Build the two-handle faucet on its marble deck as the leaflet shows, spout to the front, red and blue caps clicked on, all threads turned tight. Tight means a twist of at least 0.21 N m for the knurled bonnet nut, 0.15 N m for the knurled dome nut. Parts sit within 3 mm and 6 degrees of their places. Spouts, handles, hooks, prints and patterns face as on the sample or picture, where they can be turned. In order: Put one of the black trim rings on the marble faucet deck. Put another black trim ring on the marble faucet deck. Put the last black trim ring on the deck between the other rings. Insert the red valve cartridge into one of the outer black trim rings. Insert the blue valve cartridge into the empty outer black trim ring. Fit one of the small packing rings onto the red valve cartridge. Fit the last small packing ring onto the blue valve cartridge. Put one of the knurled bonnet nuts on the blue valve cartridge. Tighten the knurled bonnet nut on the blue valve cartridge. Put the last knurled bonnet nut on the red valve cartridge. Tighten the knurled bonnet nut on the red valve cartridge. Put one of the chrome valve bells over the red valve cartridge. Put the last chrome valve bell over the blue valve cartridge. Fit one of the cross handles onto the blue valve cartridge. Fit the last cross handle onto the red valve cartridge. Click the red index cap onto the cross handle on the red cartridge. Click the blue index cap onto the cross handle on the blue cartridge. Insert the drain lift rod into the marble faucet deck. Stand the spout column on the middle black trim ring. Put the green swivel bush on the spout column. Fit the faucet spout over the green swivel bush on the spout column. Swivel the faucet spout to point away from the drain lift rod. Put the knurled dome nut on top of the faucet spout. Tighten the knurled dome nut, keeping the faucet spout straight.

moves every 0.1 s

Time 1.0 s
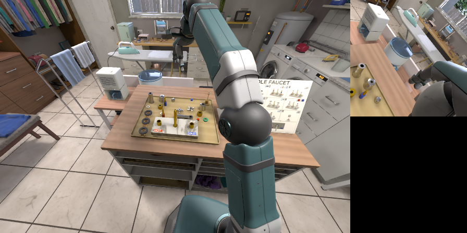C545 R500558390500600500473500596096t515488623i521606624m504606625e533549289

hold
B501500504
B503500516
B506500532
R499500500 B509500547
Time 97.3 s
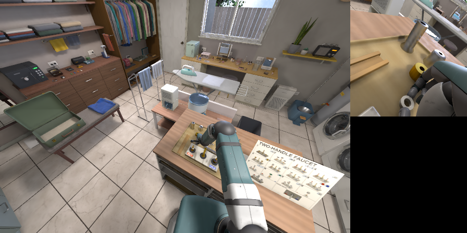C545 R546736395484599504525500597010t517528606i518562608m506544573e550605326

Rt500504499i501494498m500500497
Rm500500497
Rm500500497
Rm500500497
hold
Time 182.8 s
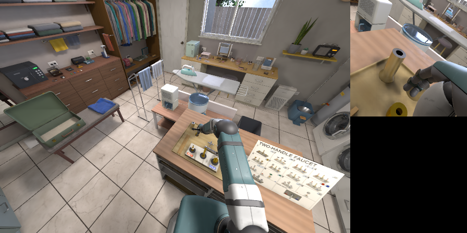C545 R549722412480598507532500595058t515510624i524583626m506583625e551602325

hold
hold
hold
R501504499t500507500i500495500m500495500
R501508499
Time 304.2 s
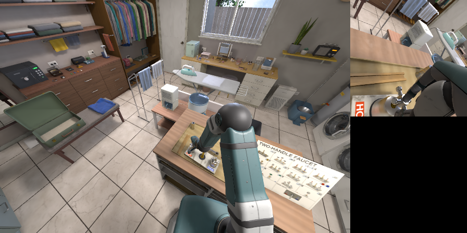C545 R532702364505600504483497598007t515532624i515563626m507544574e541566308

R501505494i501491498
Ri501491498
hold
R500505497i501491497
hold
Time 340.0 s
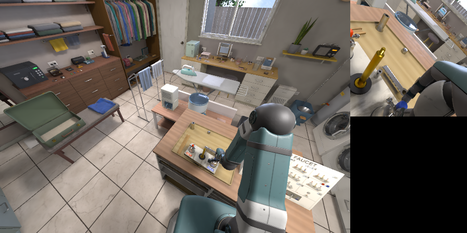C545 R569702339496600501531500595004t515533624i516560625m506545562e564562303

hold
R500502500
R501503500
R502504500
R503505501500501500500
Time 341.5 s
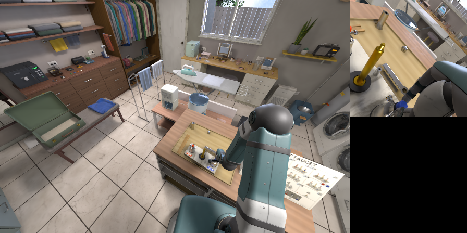C545 R570704339496600501532500595004t516534624i516560626m506545562e565564304

R500500500
R502503502
R503505503
hold
R501501500
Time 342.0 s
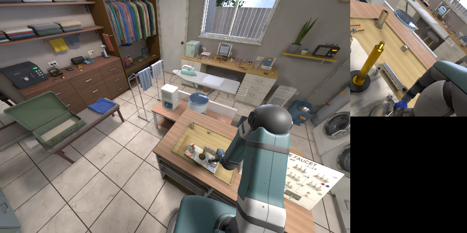C545 R571705340496600501532500595004t516533624i516560626m506545562e565565305

hold
hold
R499497498
R497494497
hold
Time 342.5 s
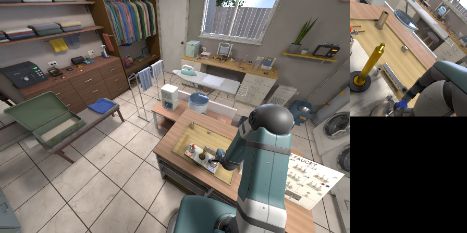C545 R570704339496600501532500595004t517533624i516560626m506545562e565564304

R500500500
R503504502
R504505502500501500500
R502504501
hold
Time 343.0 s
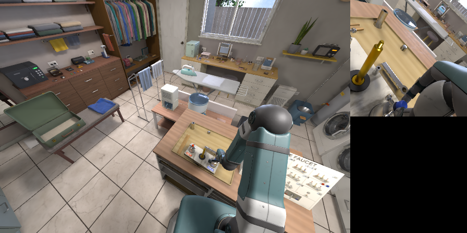C545 R571705340496600501533500594004t517533624i516560626m506545562e565565305

Rt500510497
hold
R501500501
R501497500
R500494500
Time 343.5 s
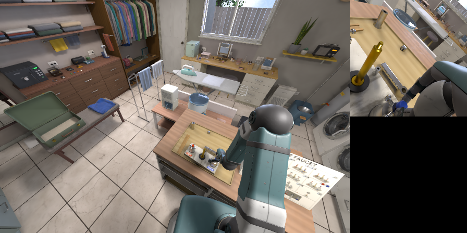C545 R571704340496600501533500594004t516533624i516560626m506545562e565564304

R500493500
R500493500
hold
R500499500
hold
hold
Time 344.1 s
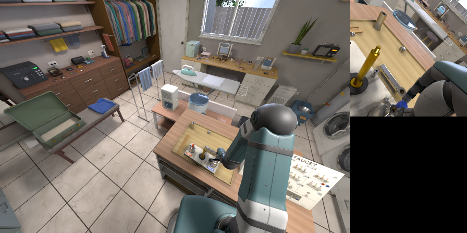C545 R571702340496600501533500594004t516533624i516560626m506545562e565562303

R499500499500498499500
R497501498501496497500
R496502498501495497500
R496503498501495497500
R498503499501496497500
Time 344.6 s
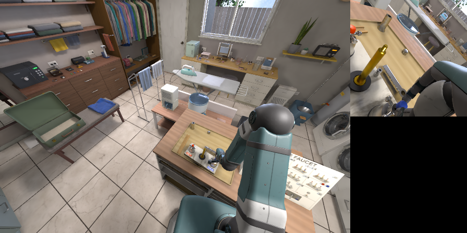C545 R570703339500600502527498596004t516533624i516560626m506545562e564563304

R501504501500497498500
R503505503500499499500
R503506503
R502504502
hold
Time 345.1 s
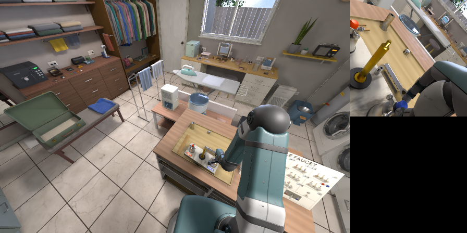C545 R571705340502600503524497597004t516533624i516560626m506545562e565565306

hold
R499497499
R497494498
hold
R500501500
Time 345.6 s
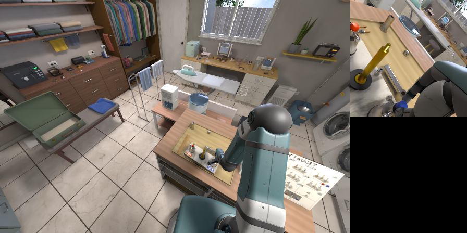C545 R570704340502600503524497597004t516533624i516560626m506545562e564564305

R502504502
R503505503
R503503502
hold
R501501501
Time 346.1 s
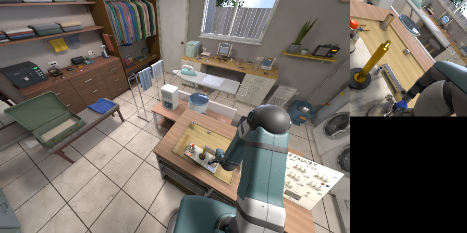C545 R571705340503600503524497597004t516533624i516560626m506545562e565565306

hold
hold
R500501500
R500500500
R499500500
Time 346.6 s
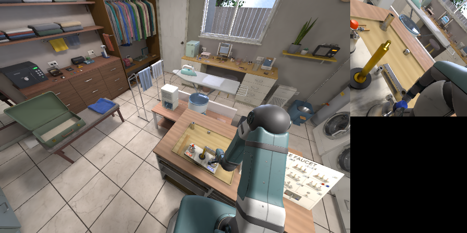C545 R571705340502600503524497597004t516533624i516560626m506545562e565565305

R499501499
hold
R500501500
hold
hold
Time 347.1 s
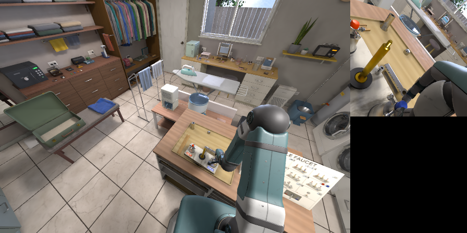C545 R570705340502600503524497597004t516533624i516560626m506545562e565565306

R500505500t499514495i502485495m500500501
R499509499t501526489i505474488m500500502
R500507499t504538480i508462478
Rt505538480
R500505500i508462477m500500499
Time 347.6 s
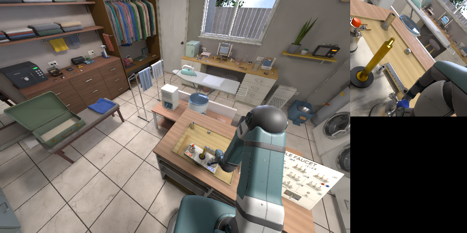C545 R570707340502600503524496597002t515535623i516560625m506545564e565567307

hold
Ri508461477
R500505500
R500507500
R500507500
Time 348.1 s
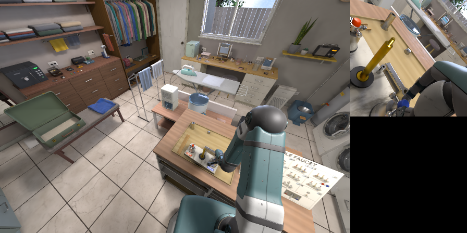C545 R570707340502600503524496597002t515535623i516559625m506544563e565568308

R500507500
hold
R500507499
hold
hold
hold
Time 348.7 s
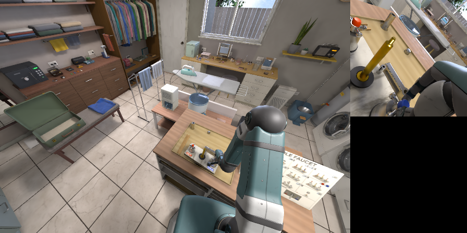C545 R570707340503600504524496597002t515535623i516559625m506544563e565568308

R500503500t502520492i503479491
R500500500t500499500i500499500
Rt500498500i500502500
R500499499t501497500i500504500
R501493499t501491500i500510500m500500502
